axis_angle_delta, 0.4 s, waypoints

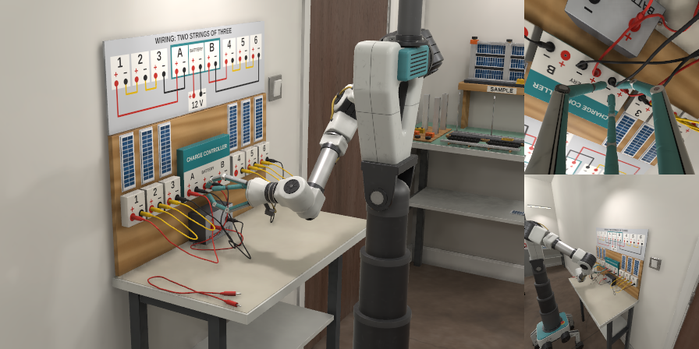R 603 -135 972, 99 -2 -13, 2 100 0, 22, tips 0 -17 199, 15 9 199, -15 9 199. Base. Camera -625 1631 1631, 49 -83 -27, -86 -51 0

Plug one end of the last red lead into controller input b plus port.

position: -4.1 2.6 1.7; rotation: 0.19 0.80 -0.58 35.0; gripper: 2.1; thumb: 0.0 0.1 0.0; index: 0.1 0.0 0.0; middle: 0.0 0.0 0.0
